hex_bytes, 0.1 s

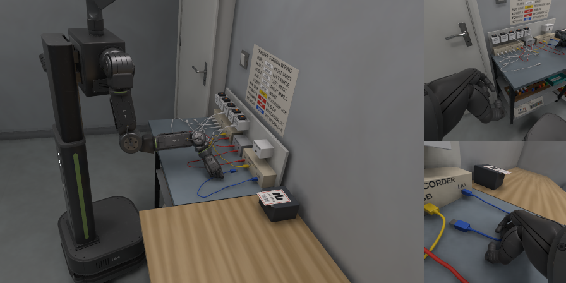R 123 845 1174, 42 89 17, 37 0 -93, 13, tips 14 21 90, 14 58 91, 6 36 61, -8 35 52, -18 34 47. L -446 662 1746, 16 85 -50, -95 0 -30, 11, tips 14 -23 90, 14 -56 91, 5 -36 62, -9 -34 56, -18 -33 50. Base. Camera 843, 5 49 87, 100 -10 0

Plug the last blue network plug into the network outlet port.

8517FD82580781B803C0C800800800800800800800800800800800800800800800800800800800800800DEF800800800800800800800800800800800800800800800800800800
